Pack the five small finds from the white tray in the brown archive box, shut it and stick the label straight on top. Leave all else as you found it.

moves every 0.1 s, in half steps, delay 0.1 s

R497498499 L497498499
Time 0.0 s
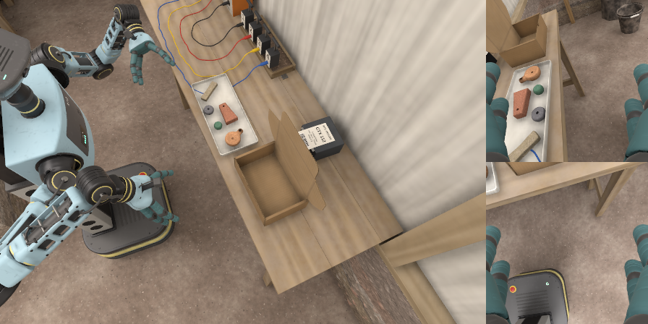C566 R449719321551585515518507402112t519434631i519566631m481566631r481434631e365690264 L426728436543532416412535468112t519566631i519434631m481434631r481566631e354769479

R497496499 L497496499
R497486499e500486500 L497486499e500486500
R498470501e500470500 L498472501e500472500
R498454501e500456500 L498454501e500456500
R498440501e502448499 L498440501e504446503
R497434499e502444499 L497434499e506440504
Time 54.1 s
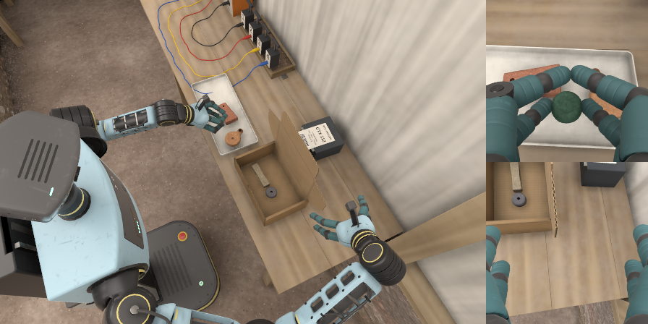C566 R564715307488574566594487531112t519434631i519566631m481566631r481434631e510699230 L483753405572562531540500408000t519510627i519495625m481479630r481521630e369738378

L574452429496534515500
L588448416495532516500
L592450407496526515500
L595456399496514513500e651508503
L595462394496500511500e652506478
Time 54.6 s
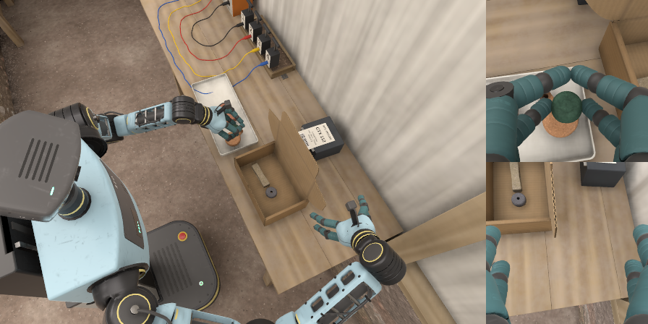C566 R564715307488575566594487531112t519434631i519566631m481566631r481434631e510699230 L499745390569571516522501402000t519510627i519495625m481479630r481521630e389740386

L594470388496484506500e649504450
L593478386497470504500e644500426
L591486383499466498500e631492414
L590494381502468495500e614486410
L588504380505478488500e588482416
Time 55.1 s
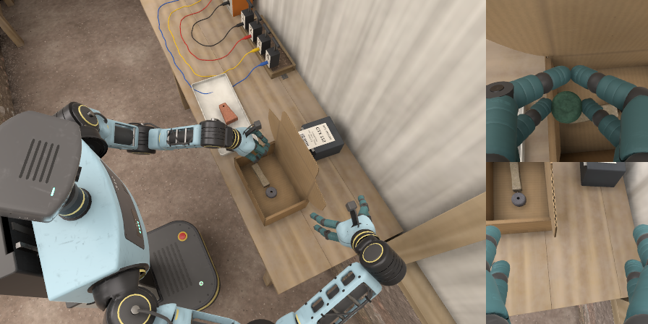C566 R564715307488575566594487531112t519434631i519566631m481566631r481434631e510699230 L518741368563574524536500407000t519510627i519495625m481479630r481521630e418741376

L583518385507488483500e563484426
L574544398508498480500e537490444
L559570417508504480500
L538592445
L519604470502504490500
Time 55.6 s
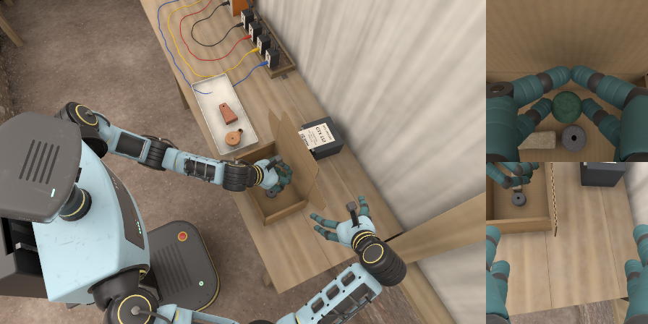C566 R564715306488574566594487531112t519434631i519566631m481566631r481434631e510699230 L535748348568565533542501409000t519510627i519495625m481479630r481521630e432738362

L505598488
L498584496m500517494r500483494
L496566500t500504501i500495502m500512496r500488496e488506504
L494552501t500511503i500485504m500502499r500499499
L495534503t500516504i500478506m500494501r500506501
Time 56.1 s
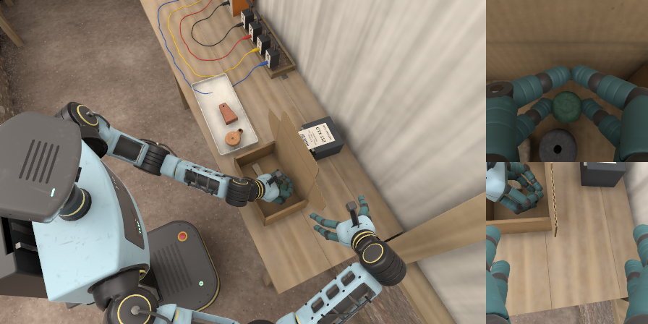C566 R564715307488574566594487531112t519434631i519566631m481566631r481434631e510699230 L537765345571563532541500409002t519512627i519494626m481479630r481521630e428740359

Lt500513503m500493501r500507501
hold
Lm500497500r500503500
Lr500501500
Lt500501500
Li500499500
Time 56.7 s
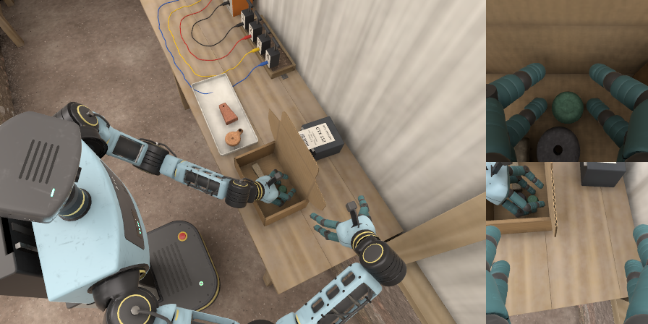C566 R564715307488574566594487531112t519434631i519566631m481566631r481434631e510699230 L536769345571563532541500409038t519528631i519473631m481473631r481527631e428740360

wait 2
L497476499
L497448499
L498412501
L494390505t500506500i500494500m500494500r500506500e523486506
L480382523499504503500t500513500i500486500m500486500r500514500e514490524
L462390546499508503500r500513500e499494543
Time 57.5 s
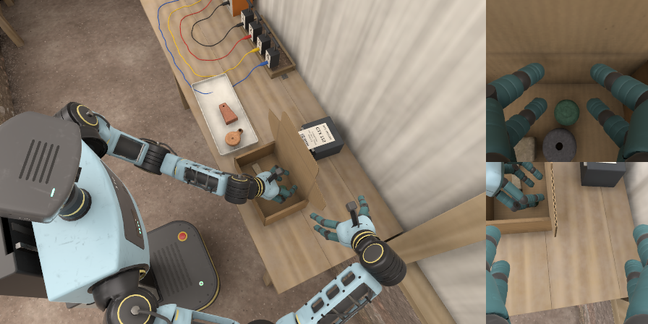C566 R564715306488574566594487531112t519434631i519566631m481566631r481434631e510699230 L536758345571563532541500409041t519529631i519472631m481472631r481528631e429739360

L440414572498516505500t500508500
L424440594498520505500
L410470606499528507500
L404490608499534507500e401504601
L400506608500540509500e384492607
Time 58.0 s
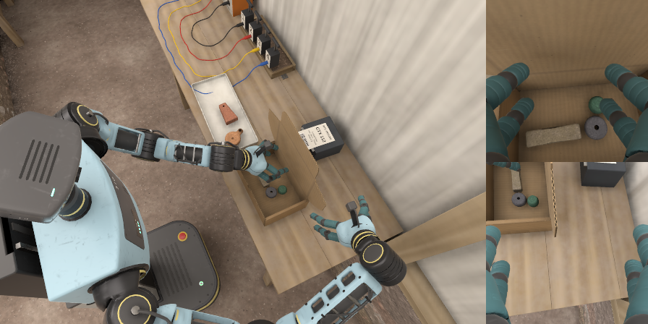C566 R564715307488574566594487531112t519434631i519566631m481566631r481434631e510699230 L525742359572566523531500405065t519541631i519459631m481459631r481541631e422740372

L399516606500542509500e372478606
L398526605501544506500
L398532600498544501500
L400540595499542494500
L406544589498536487500
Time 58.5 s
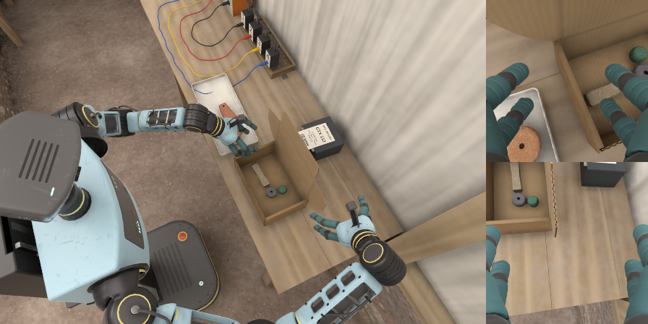C566 R564715307488574566594487531112t519434631i519566631m481566631r481434631e510699230 L505746379572569501502500400066t519541631i519459631m481459631r481541631e396736392

L422540572498528483500
L443532555498520483500
L465520533
L482512518501504493500
L492504506
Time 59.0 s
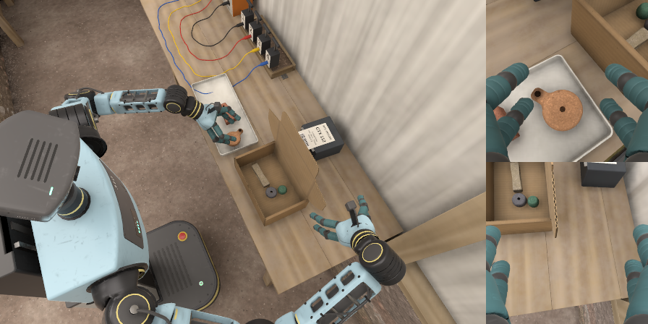C566 R564715307488574566594487531112t519434631i519566631m481566631r481434631e510699230 L491753393577562486482499402066t519541631i519459631m481459631r481541631e372725399

hold
L497500499500500500500
hold
hold
L506516499
L514534497
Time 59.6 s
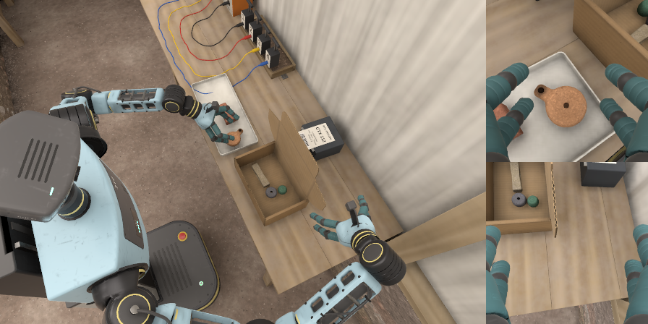C566 R564715307488574566594487531112t519434631i519566631m481566631r481434631e510699230 L490754394578561486482500402066t519541631i519459631m481459631r481541631e371724399

L518554496
L515564495
L509562496
L503552496
L499534498
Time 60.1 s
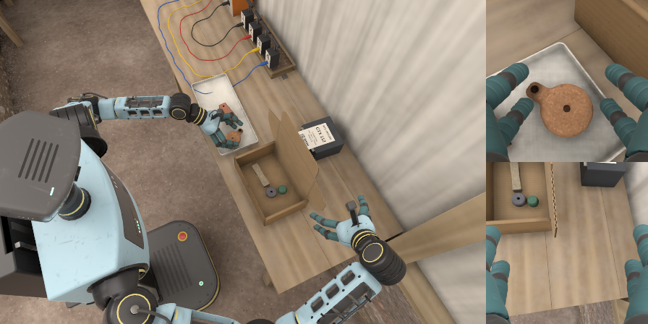C566 R564715307488575566594487531112t519434631i519566631m481566631r481434631e510699230 L493765393578561485482500402066t519541631i519459631m481459631r481541631e374728397

hold
hold
Lt500494500i500506500m500506500r500494500
Lt500498500i500502500m500502500r500498500
Lt500495500i500508500m500508500r500492500
